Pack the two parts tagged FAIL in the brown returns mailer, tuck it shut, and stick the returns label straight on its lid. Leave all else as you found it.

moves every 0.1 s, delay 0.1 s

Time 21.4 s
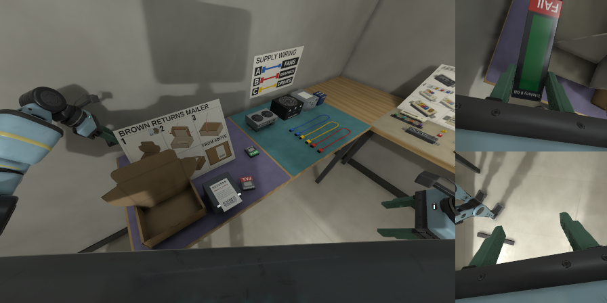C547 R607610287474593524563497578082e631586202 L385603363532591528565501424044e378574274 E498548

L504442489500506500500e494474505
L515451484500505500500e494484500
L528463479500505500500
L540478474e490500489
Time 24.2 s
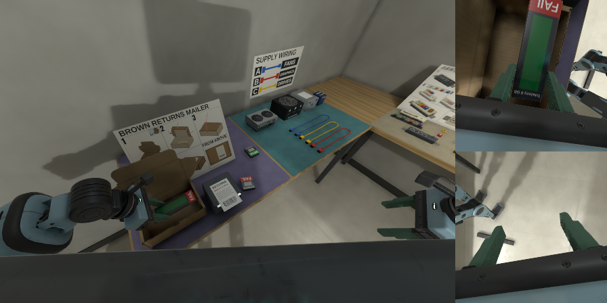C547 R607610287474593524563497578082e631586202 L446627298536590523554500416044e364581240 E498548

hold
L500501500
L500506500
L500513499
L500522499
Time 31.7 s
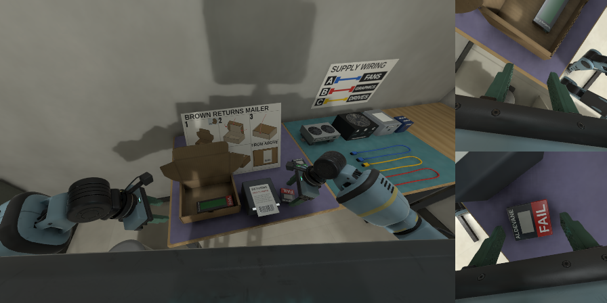C547 R561646322474597504516500599082e619598256 L446626298536591523553500416052e364580240 E498548

R499506500
hold
R500500500500499500467
hold
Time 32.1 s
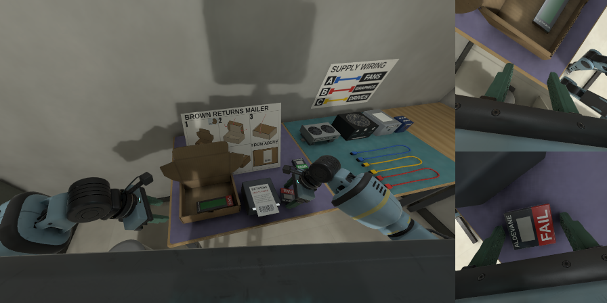C547 R560650322474597504516500599082e618600256 L446626298536590523553500416052e364580240 E498548

hold
hold
hold
hold
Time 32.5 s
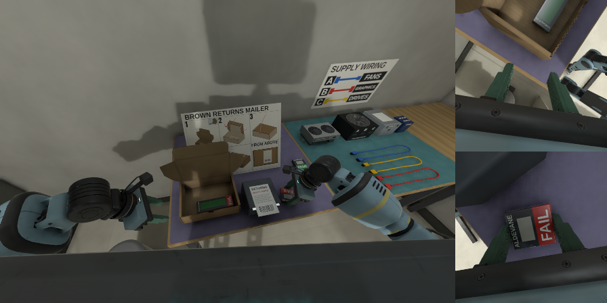C547 R560650322474597504515500599061e618600256 L446626298536591523553500416052e364580240 E498548

R500492500
R500482500
R500470501500501500500
R500461501500503500500
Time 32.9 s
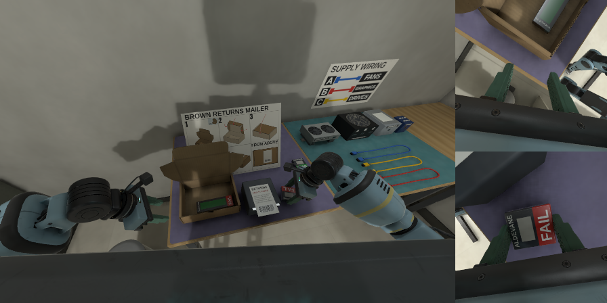C547 R560643322474597504516500599061e619598257 L446626298536591523553500416052e364580240 E498548

R498456501500505500500
R492457501500508500500
R479468501500513500500
R466480500500517500500
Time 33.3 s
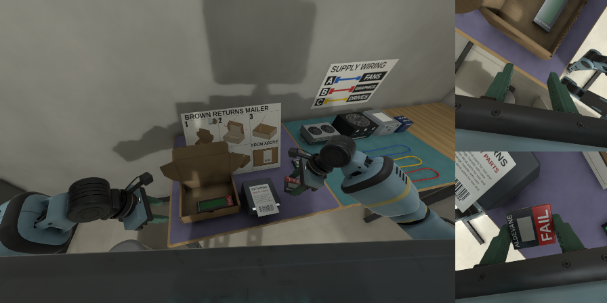C547 R556625322475597508529500596061e618595263 L446626298536591523553500416052e363580240 E498548

R453488498500522500500e472511523
R446492498500526500500e470505529
R443494498500527500500e467501533
R442495498500527501500e465495536
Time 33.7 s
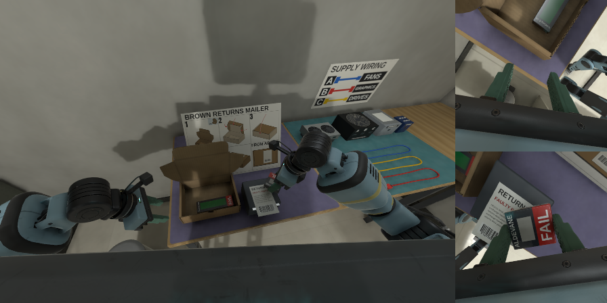C547 R537622321479597515556500583061e609598271 L446626298536591523554500416052e364580240 E498548

R442498499500527501500e461493536
R443502501501527500500e454495532
R444507503501527500500e450496527
R446511505500526501500e447499519
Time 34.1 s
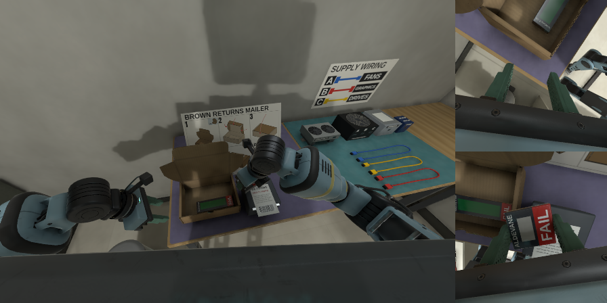C547 R512622321487597522584499554061e591596286 L446626298536591523554500416052e364581240 E498548

R453514505500522501500e450504510
R460514504501518501500
R471511504501513501500
R482507503500508500500
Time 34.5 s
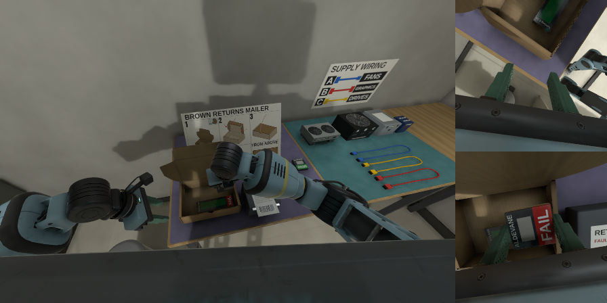C547 R493627323494597525597500526061e570597291 L446626298536591523553500416052e364581240 E498548

R492503501500504500500
R498501500
hold
hold
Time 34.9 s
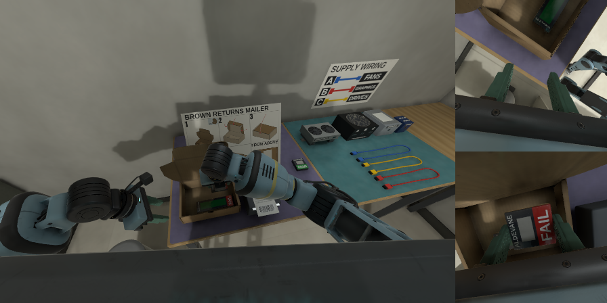C547 R489628324495597526598500520061e564598291 L446626298536590523553500416052e364580240 E498548

R500506501
R500514502
R499522504
R499527507
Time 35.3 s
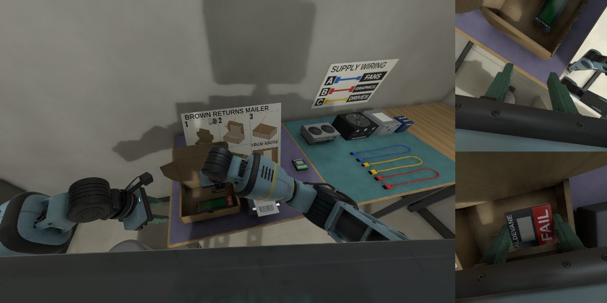C547 R489632324495597525598500521061e564599290 L446626298536591523553500416052e364580240 E498548

R499529507
R499527507
R499520506
R499514504
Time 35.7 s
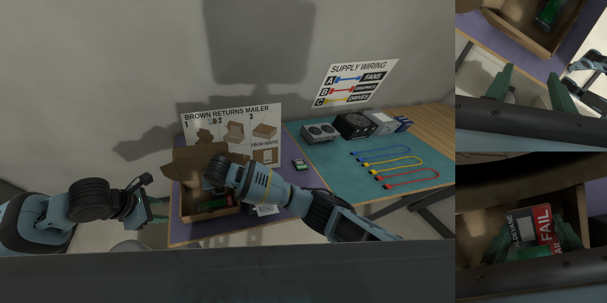C547 R489645328495597526598500520061e564602287 L446626298536591523554500416052e364580240 E498548

R499511502
R500510502500500500510
R500505501500500500508
R500502501
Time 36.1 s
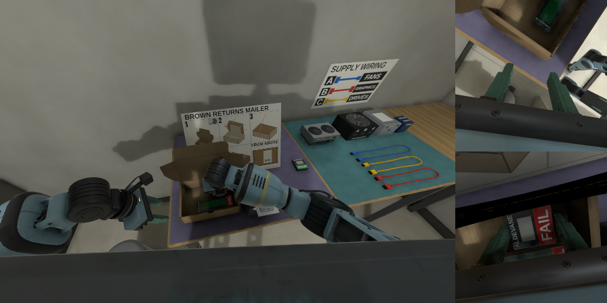C547 R488649328495597525598500520069e563603286 L446626298536591523553500416052e364580240 E498548

hold
R500500500
hold
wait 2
R501494499 L498500501497497499503
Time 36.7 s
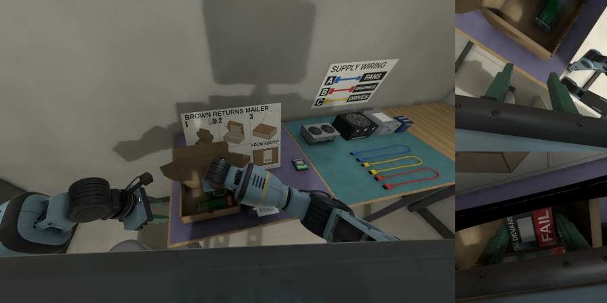C547 R488649328495597526598500520069e563603286 L446626298536591523553500416052e364580240 E498548

R501486497e503495505 L495499503492494497505
R501477494499501501500e504493506 L492498505487490495500
R501470491498502501500 L490497506482486493505
R502461488495504503500 L488496508478482491500
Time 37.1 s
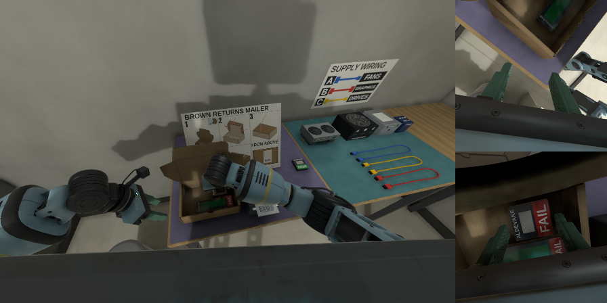C547 R489642327494597525598501519069e564601288 L443626299539591514562486423062e363580241 E498548

R503456486491507506507e502493507 L487496510475480490505
R504456485485511510500e508487511 L486496510474479490500
R504460485481514512509e514481514 L486495511474479490505
R503464486479516514500e519479514 L486494511474479490500
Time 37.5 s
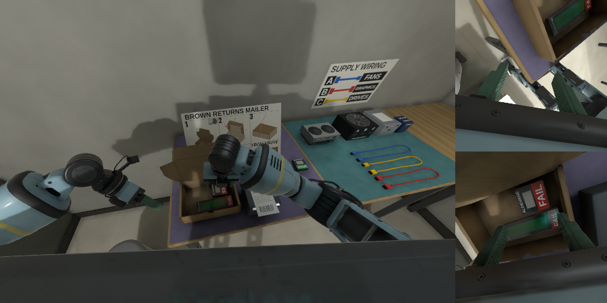C547 R490621320484598507599516503080e568595293 L436623304553585493577449462072e364580244 E498548

R503469487478517514505e524481511 L487494511474479489505
R507472491478517515500e528484507 L488494511474479489500
R511473496478517515505e528493499 L488494512474480490508
R517477502477518515500e526503491 L488494512474480490500
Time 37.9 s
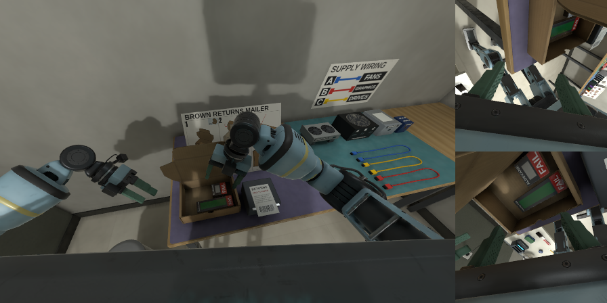C547 R493609316462591483590532471090e579589295 L431621309570569482571431511085e366581247 E498548

R523481509477517515506 L489494511474479490510
R531485516478516515500 L491495511474479490500
R536488521479516514505 L492495511474479490509
R537493526479516514500 L494495513474479490500
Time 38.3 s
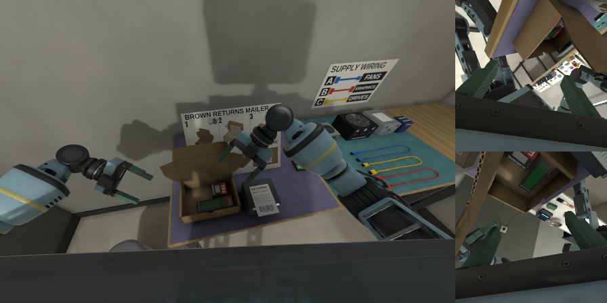C547 R506602322438572468571534439101e590592289 L427618314585550483549435558104e367584248 E498548

R534498529479516514503 L497495516474480490500
R526505530479517514500 L502495519474480490500
R518511530479517514500 L506495521474479490500
R508518529479516514500 L510496523474479490500
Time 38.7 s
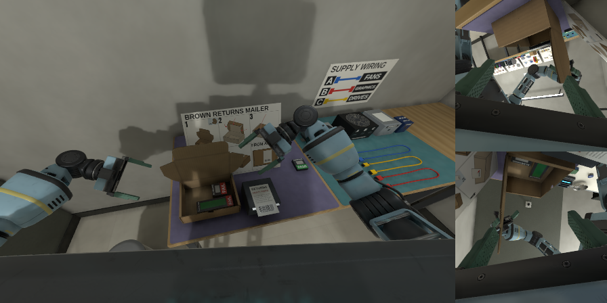C547 R518603335417546467547523415104e594596284 L427616322595531496517459590104e369587248 E498548

R501521528481516513500 L512497524475479490500
R497523524483514511500 L511498522478481491500
R496521520486511509500 L510498519481484492500
R495515514490508507500 L507498515486489494500
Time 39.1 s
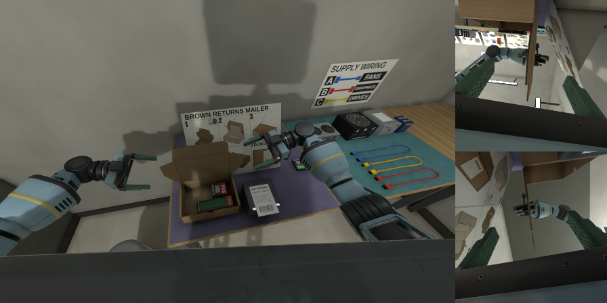C547 R518611345406525475527507404104e589599284 L431615330597520513490488599104e371589248 E498548

R496510510494506504500 L505499509491493496500
R498505505497503502500 L502500504496496499500
L501500501
R500500500 L500500500500500500500
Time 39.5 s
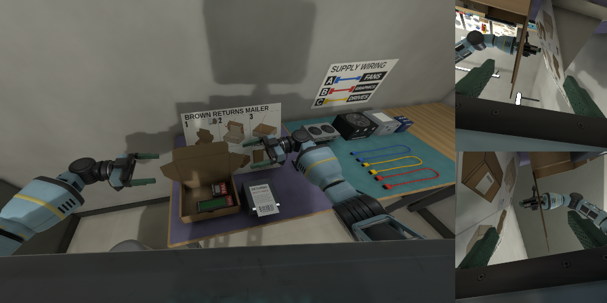C547 R517615349403517480520500402104e585601284 L433615334596518520480500598104e372590248 E498548

hold
hold
Re507496501
Re512492503
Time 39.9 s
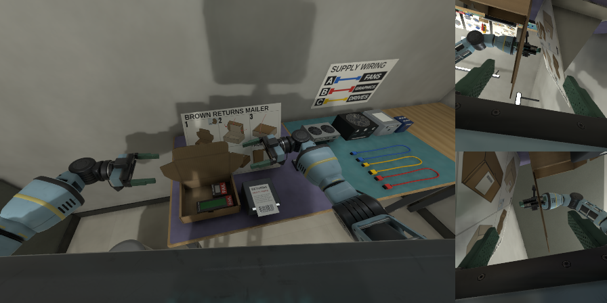C547 R517615349404517480520500402104e586600284 L433615334597517520480500598104e372590248 E498548

Re514490504
Re513489504
Re512489504
Re511489504
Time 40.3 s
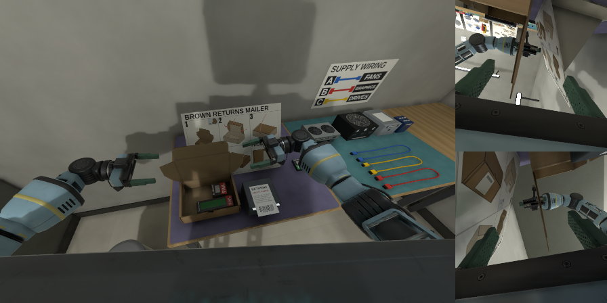C547 R517615348404517480520500402104e591595286 L433615334597517520480500598104e372590248 E498548

Re510488505
R501499501
hold
hold
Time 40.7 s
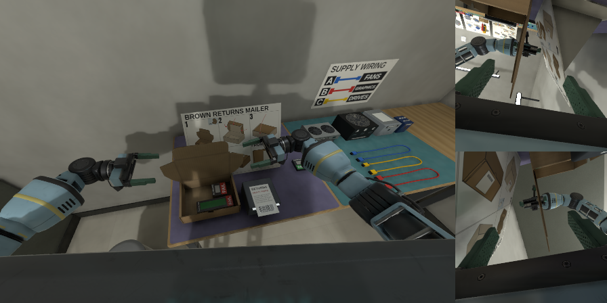C547 R517615349404517480520500402104e594592287 L433615334597517520480500598104e372590248 E498548

hold
hold
R494500499 L506500501
R487500498 L512500503e501500504
R478501496e495501502 L521501505500499500500
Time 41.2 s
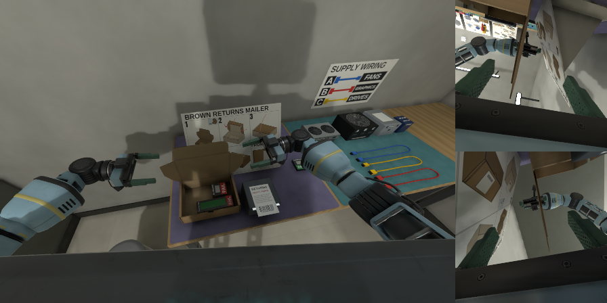C547 R515615348404517480520500402104e593593288 L435615334597517519480500598104e372590249 E498548

R471501496 L527501506
R466499496 L533500506
R464501495 L534502507500499500500
R468501495 L530501506
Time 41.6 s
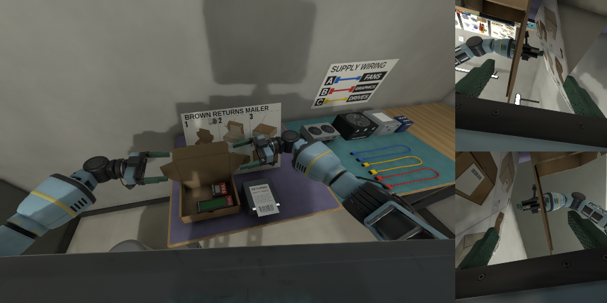C547 R504615347404517480520500402104e589594289 L445615336596517520479500598104e375592251 E498548

R476500495 L523500504
R484500493 L518500500
R488500489 L516500495
R494500486 L512501489
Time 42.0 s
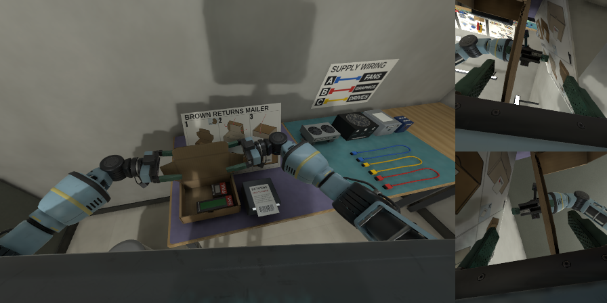C547 R493615343404517480520500402104e585596288 L457615338596517521479500598104e379596254 E498548

R497500483 L509500485
R495500481 L512500484
R492500481 L515500485
R488500482 L518500488
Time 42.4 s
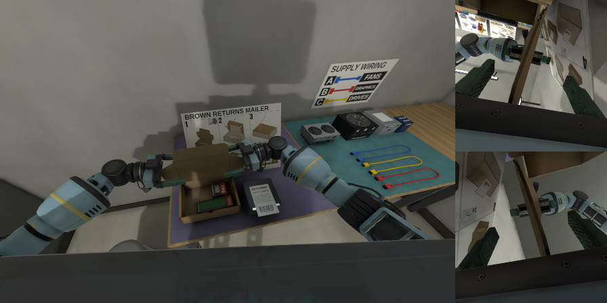C547 R492615337403517480520500402104e589599284 L460616332596517521479500598104e377596250 E498548

R485501485500501499482 L518500492500499501482
R484501489500503499500 L518500497500497501500
R483501493500504500467e500502498 L517500501500496500462
R483501497500504500500 L516501504500496500500
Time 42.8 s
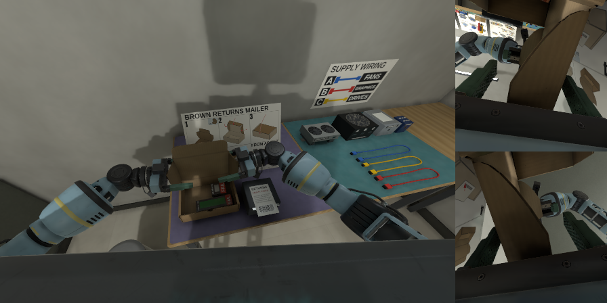C547 R487615332403517482518500402086e590600283 L467615329596517523477500597090e378597250 E498548

R486501499501504500486 L514501504500496501483
R492503496507502500500 L509503499506497503500e498498500
R499506491514501499495 L504505492513498506495e495498493
R504510487521501499500 L502509487519499509500
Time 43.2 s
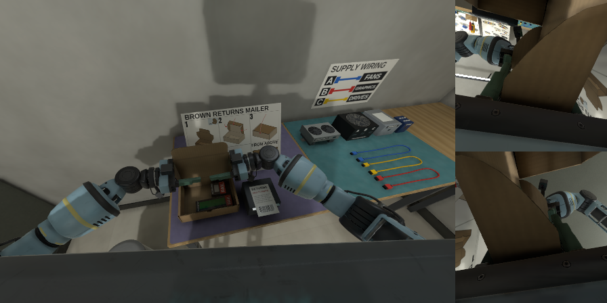C547 R482616329402518488514507401053e590602281 L472616329594518529472493596054e378597249 E498548

R505512485525501499500 L502512485523499511500
R505515487527502499500 L501514486524498511500
R504515489526502500497 L500515488523497511516
R503513492520502499500 L500513491518497509500
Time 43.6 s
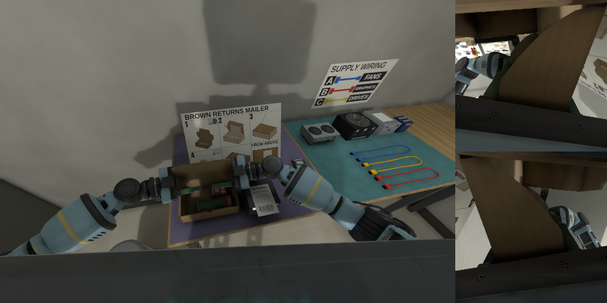C547 R483620325402521496512538408053e594605275 L473620324591521536473462589054e377599243 E498548

R503510496513502499500 L500510495512498506500
R502507499507502499500 L500505499506499503500
hold
hold
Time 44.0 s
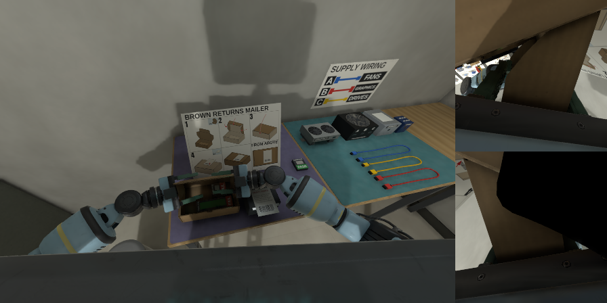C547 R484623322402520503510558419052e596608269 L473624322588521543475443578070e378601238 E498548

hold
hold
hold
L499495496500503497500
L498488490499508493500
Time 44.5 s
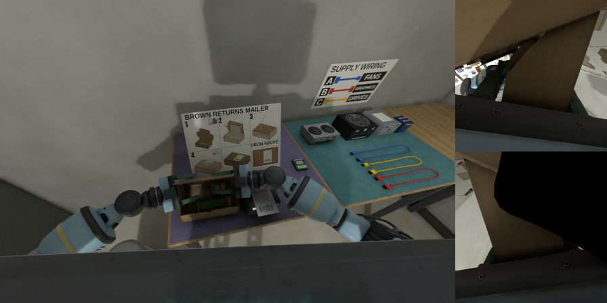C547 R484623322402520503510558419052e596608269 L473624321589520541476444579070e378602237 E498548

L497478484497513488500
L496469479495516484500
L496461479489513484500
L498456481482509487494
